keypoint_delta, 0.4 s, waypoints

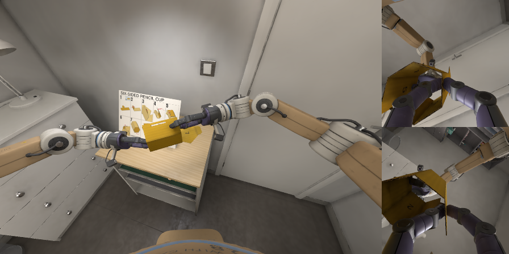R -50 268 279, -94 5 -34, 15 -84 -53, 0, tips 0 -5 145, 0 6 146. L -131 351 274, 100 5 -7, -2 91 41, 0, tips 0 3 145, 0 -8 146. Camera 660, 0 70 72, 100 0 0

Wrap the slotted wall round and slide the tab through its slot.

R501498498500503498499501500t500523485i500466477 L500500500499504502499496499t500480489i500534476
